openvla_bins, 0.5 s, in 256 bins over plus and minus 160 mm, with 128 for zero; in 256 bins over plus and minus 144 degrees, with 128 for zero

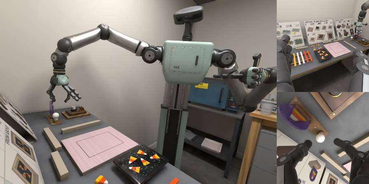R -457 44 744, -8 98 16, 98 5 18, 46, tips 0 -33 145, 23 102 129, 0 31 147, -23 101 131. L 387 -63 517, -95 5 -32, -32 -13 94, 126, tips 0 76 145, 23 -74 147, 0 -74 147, -23 -74 147. Base. Camera 338, 8 -98 -17

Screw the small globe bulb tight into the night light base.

122 159 110 130 101 123 93 128 128 128 128 128 128 128 128 128 128 128 128 128 128 128 128 128 128 255 128 128 128 128 128 128 128 128 128 128 128 128 128 128 128
